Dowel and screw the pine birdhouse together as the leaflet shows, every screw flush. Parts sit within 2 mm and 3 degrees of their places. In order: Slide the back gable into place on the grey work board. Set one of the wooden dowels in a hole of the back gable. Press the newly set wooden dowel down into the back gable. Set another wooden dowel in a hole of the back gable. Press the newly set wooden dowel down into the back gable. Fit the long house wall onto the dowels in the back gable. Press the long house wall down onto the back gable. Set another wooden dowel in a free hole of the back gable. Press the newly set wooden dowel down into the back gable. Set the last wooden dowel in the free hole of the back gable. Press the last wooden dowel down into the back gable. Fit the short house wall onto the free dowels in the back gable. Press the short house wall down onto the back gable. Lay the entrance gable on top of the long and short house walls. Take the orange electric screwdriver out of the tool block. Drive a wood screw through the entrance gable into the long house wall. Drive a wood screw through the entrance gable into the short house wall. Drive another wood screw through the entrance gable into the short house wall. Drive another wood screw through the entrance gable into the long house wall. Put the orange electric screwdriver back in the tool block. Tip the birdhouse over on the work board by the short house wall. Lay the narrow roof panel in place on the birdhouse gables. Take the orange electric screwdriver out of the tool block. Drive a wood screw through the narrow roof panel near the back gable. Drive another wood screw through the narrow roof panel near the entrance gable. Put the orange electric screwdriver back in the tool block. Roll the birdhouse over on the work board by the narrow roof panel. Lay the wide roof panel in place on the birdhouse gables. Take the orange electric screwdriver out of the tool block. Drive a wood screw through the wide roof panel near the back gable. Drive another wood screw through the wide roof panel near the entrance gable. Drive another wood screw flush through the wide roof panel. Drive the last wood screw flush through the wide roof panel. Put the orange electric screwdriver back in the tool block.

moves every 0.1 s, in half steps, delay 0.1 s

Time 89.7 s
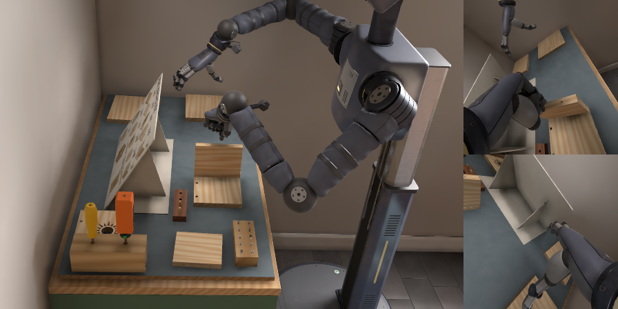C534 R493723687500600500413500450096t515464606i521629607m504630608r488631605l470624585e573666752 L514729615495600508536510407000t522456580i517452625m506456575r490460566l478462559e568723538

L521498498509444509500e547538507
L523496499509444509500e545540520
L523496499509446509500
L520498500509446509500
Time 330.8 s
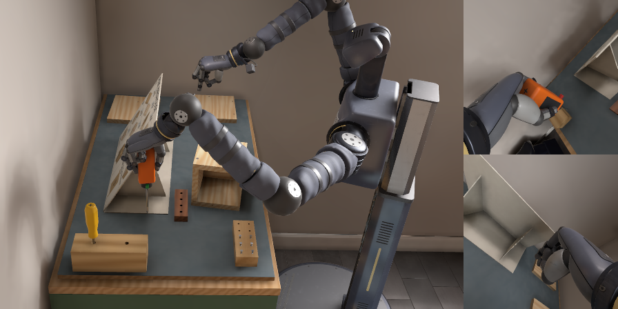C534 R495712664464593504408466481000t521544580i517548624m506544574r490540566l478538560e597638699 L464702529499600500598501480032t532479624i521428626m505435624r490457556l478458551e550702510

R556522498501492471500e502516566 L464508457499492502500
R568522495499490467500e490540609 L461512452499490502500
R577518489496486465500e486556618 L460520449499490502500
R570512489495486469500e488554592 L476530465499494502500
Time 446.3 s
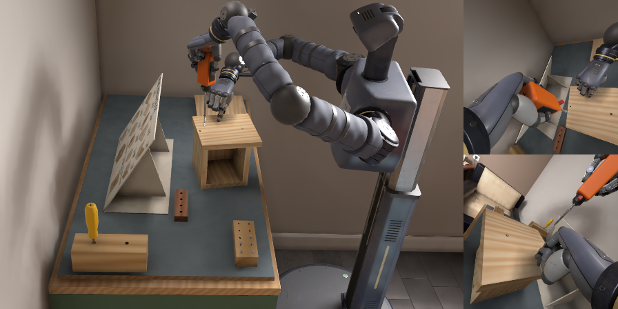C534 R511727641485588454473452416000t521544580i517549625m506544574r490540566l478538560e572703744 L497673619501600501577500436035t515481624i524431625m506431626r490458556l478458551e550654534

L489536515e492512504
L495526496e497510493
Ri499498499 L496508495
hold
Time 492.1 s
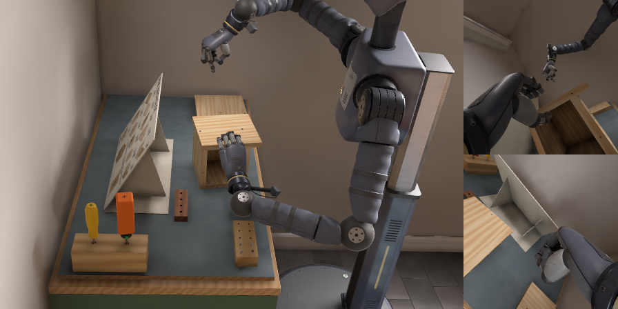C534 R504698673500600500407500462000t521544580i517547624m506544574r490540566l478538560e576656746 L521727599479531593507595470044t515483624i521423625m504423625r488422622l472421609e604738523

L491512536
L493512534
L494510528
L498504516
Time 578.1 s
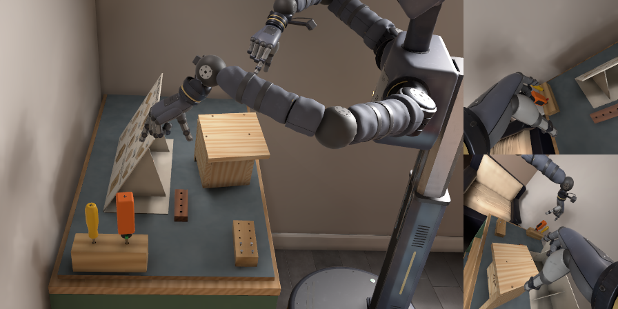C534 R540678636478594476466469411070t515488623i515602625m506544574r490540566l479539560e599645737 L475685541501600504599498513071t515512623i516395624m506457575r490460566l479461560e573653513

L462474470494502501500
L480486483
L495496494497500500500
L501500498
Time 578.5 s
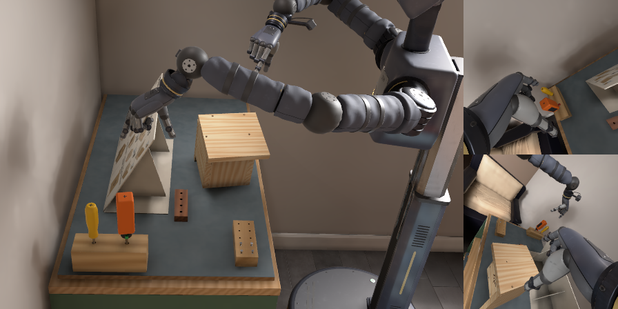C534 R540679636478594475465469411070t515488623i515602625m506544574r490540566l479539560e599645737 L467679534502600500599498512071t515512623i516395624m506457575r490460566l479461560e567650522

hold
hold
hold
Rt502501501i500505498
Rt525516503i502508497m499500511r500499503
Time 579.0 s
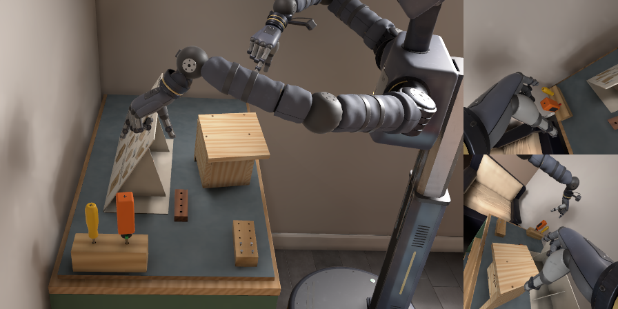C534 R540679636478594475465469411070t515488623i515602625m506544574r490540566l479539560e599645737 L467679534501600499599499512071t515512623i516395624m506457575r490460566l479461560e567650522

Rt553546493i505525488m498521541r499503524l501498509
Rt558576474i509533480m497570548r495537552l494516537
Rt529590456i509533477m499603519r493590539l483555542
Rt491577456i507521481m500586492r494597510l477581518
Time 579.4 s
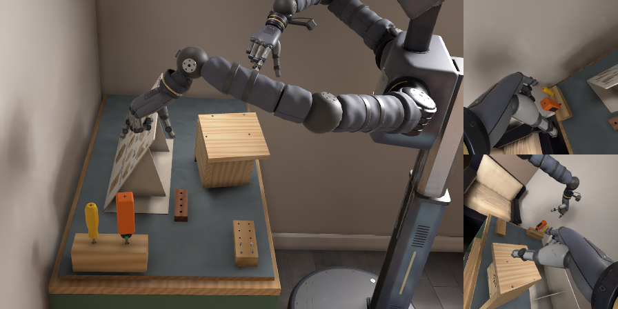C534 R540679636478594475465469411048t575542611i522627613m504582624r488554607l479542584e599645737 L467679534501600499599499512071t515512623i516395624m506457575r490460566l479461560e567650522

Rm501544480r497567484l484567494
Rt486517490i500500499l495527489
Rt495499503i495485512m500487509r500499500l502506495
Rt495483511i491456525m499441518r501466516l503486508
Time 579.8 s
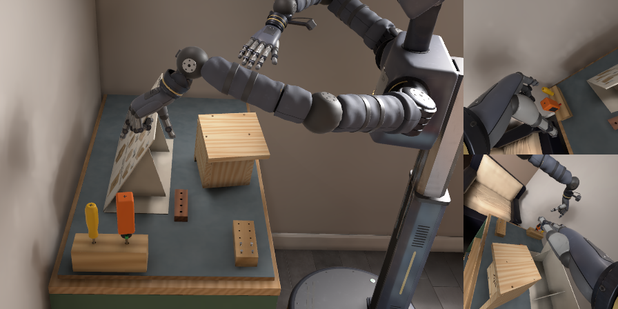C534 R540678636478594475465469411026t560601576i526638604m504648607r483639603l459615593e599645737 L467679534501600499599499512071t515512623i516395624m506457575r490460566l479461560e567650522

Rt486470512i492427521m501405492r505419504l510449508
Rt474458505i496429509m502414458r506411469l516426484
Rt469458497i499456499m501453451r506437451l515440461
Rt477470493i500488498m500488474r503478458
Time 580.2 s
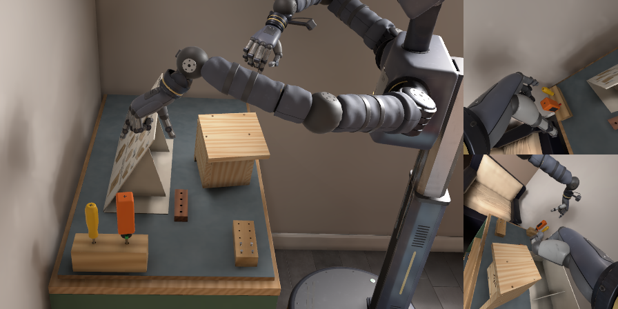C534 R540679636478594475465469411000t540568587i517558627m505548593r488549597l469551593e599645737 L467679534501600499599499512071t515512623i516395624m506457575r490460566l479461560e567650522

Rt488485495i500496499m501498491
Rm501499496r500500493l501499494
Rt498498499l500500496
Rt498498499i500497499 Li502499500m500500508
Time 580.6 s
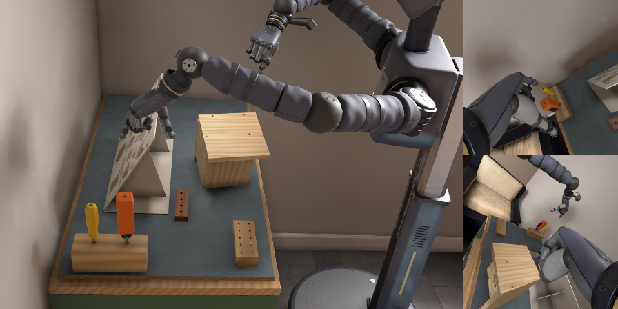C534 R540679636478594475465469411000t524546582i517550625m506543575r490540567l478538562e599645737 L467679534501600499599499512071t515512623i516395624m506457575r490460566l479461560e567650522

Li505499500m499491529
Rt498500498 Li507499500m499463546
Rt499500499 Li506500500m500440541
hold
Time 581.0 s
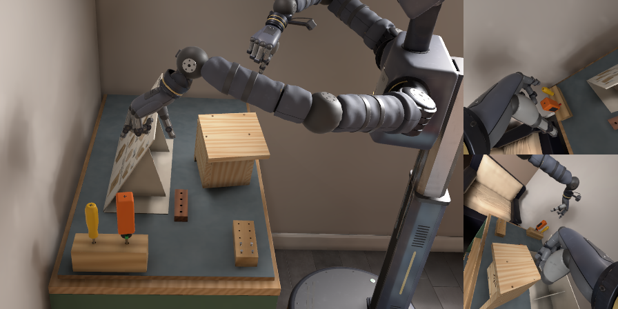C534 R540679636478594475465469411000t521544581i517548625m507543574r490540566l478539559e599645737 L467679534501600499599499512085t515512623i522396625m505426621r490460566l479461560e567650522

Lm501468504
Lm501489499
hold
B503500502
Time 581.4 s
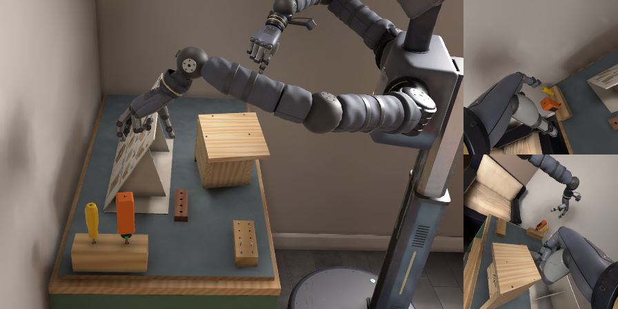C534 R540679636478594475465469411000t521544581i517548625m507543574r490540566l478539559e599645737 L467679534501600499599499512096t515512623i523398626m506395625r490460566l479461560e567650522

B513500509
B527501520
R490504500 L490506500 B539501533
B543502537
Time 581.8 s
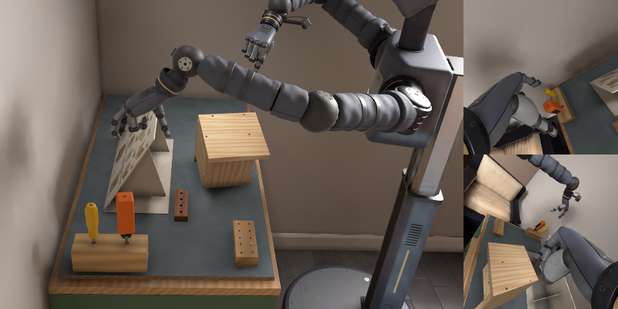C534 R534678634478594475468469411000t521544581i517548625m507543574r490540566l478539559e592645737 L463678530501600498599500514096t515512623i523398626m506394625r490460566l479461560e562650521

L490510493 B538502534
R501500496500498500500 L504500495 B526502525
hold
R525492506 L524484508
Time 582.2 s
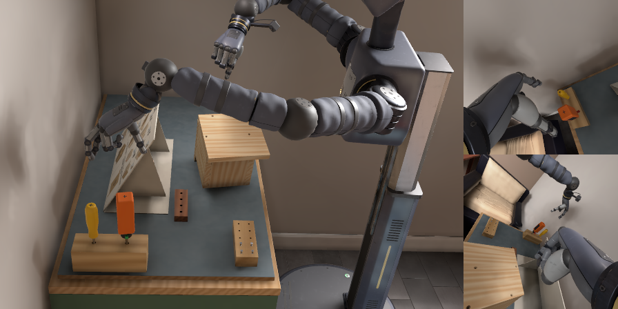C534 R513680624482595473475469408000t521544581i517548625m507543574r490540566l478539559e566645733 L451681515503600499597497522096t515512623i523398626m506394625r490460566l479461560e555650515

hold
R526492504
hold
hold
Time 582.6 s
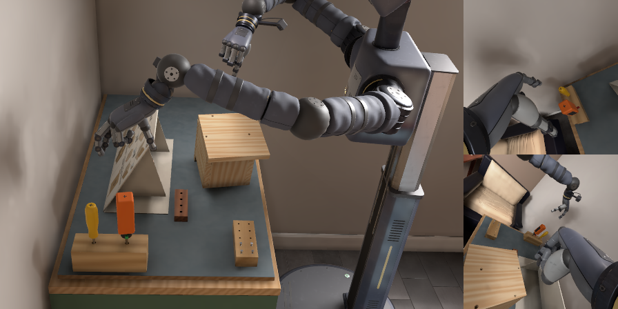C534 R521677626480594473476468408000t521544581i517548625m507543574r490540566l478539559e566645733 L459677516500600499597500522096t515512623i523399626m506394625r490460566l479461560e557650514

hold
hold
hold
hold
